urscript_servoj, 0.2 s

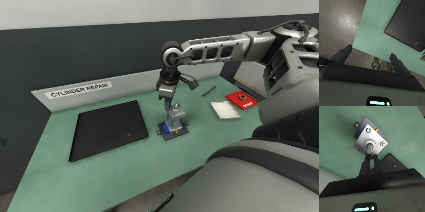R joints 107 64 -108 123 -85 84 18, 362 -251 155, 0 0 -100, -64 77 0, 12. L joints -32 133 36 112 123 -75 42, 395 257 253, 0 0 -100, 0 -100 0, 110. Torso joints 451. Base. Head -33 45. Camera 108 -44 476, 59 -39 -71, -54 -84 0
servoj([1.8723, 1.1229, -1.8839, 2.1498, -1.4809, 1.4687, 0.3062]) # right
rq_move(227) # right
servoj([-0.5504, 2.3219, 0.6339, 1.9461, 2.1423, -1.3055, 0.7312]) # left
rq_move(0) # left
set_torso([0.451])
set_base([0.000, 0.000, 0.0000])
set_head([-0.5753, 0.7838])

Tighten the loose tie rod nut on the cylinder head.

servoj([1.8669, 1.1282, -1.8776, 2.1483, -1.4825, 1.4716, 0.5362]) # right
rq_move(255) # right
set_base([0.000, 0.000, 0.0001])
set_head([-0.5735, 0.7837])
